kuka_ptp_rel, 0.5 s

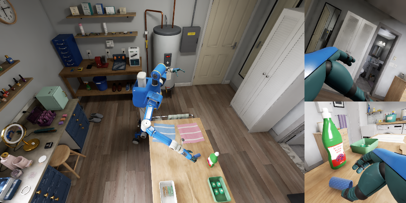R joints -19 86 10 77 -78 19 -137, 538 -697 52, 68 35 -64, 53 -84 11, 55, tips 15 12 125, 21 82 125, 4 82 125. L joints -22 32 64 136 97 -57 44, 364 418 226, 66 -71 -24, -75 -58 -32, 96, tips 15 12 123, 21 -106 124, 4 -106 125. Torso joints 506. Base. Camera 267 -1284 1280, -14 70 -70, 98 18 -1

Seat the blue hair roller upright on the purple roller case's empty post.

R: PTP_REL {A1 7.07, A2 -0.67, A3 -8.91, A4 -1.19, A5 -4.32, A6 -2.70, A7 4.31}
R: GRIP(45.5)
R: SET_thumb({thumb_x -0.5, thumb_y 1.1, thumb_z -0.6})
R: SET_index({index_x 0.0, index_y -2.1, index_z -0.3})
R: SET_middle({middle_x 0.1, middle_y -3.8, middle_z -0.3})
L: PTP_REL {A1 -0.02, A2 -0.03, A3 0.06, A4 0.00, A5 0.06, A6 -0.02, A7 -0.04}
